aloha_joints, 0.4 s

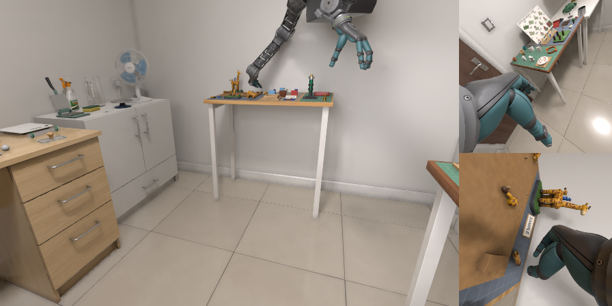R joints -37 57 -6 93 8 -97 75, 96 -655 872, -79 -23 -57, 29 -96 -1, 13, tips 15 27 124, 15 66 125, 6 44 74, -10 40 66. L joints -45 104 7 140 -124 91 -6, 272 410 1039, 7 -4 -100, 27 -96 6, 96, tips 15 12 123, 21 -106 124, 4 -106 125, -13 -107 122. Torso joints 527. Base. Camera 970 1143 1063, -30 -89 -34, -94 34 -3
[-0.787, 1.817, 0.116, 2.445, -2.165, 1.584, -0.113, 1.00, 0.015, 0.012, 0.123, 0.021, -0.106, 0.124, 0.004, -0.106, 0.125, -0.013, -0.107, 0.122, -0.653, 1.000, -0.104, 1.616, 0.138, -1.687, 1.315, 0.13, 0.015, 0.027, 0.124, 0.015, 0.066, 0.125, 0.006, 0.044, 0.074, -0.010, 0.040, 0.066, 0.527, 0.000, 0.000, 0.000]

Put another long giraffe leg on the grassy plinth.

[-0.786, 1.816, 0.116, 2.445, -2.165, 1.584, -0.113, 1.00, 0.015, 0.012, 0.123, 0.021, -0.106, 0.124, 0.004, -0.106, 0.125, -0.013, -0.107, 0.122, -0.651, 0.995, -0.111, 1.610, 0.123, -1.693, 1.329, 0.13, 0.015, 0.027, 0.125, 0.015, 0.066, 0.125, 0.006, 0.044, 0.074, -0.010, 0.040, 0.065, 0.527, 0.000, 0.000, 0.000]
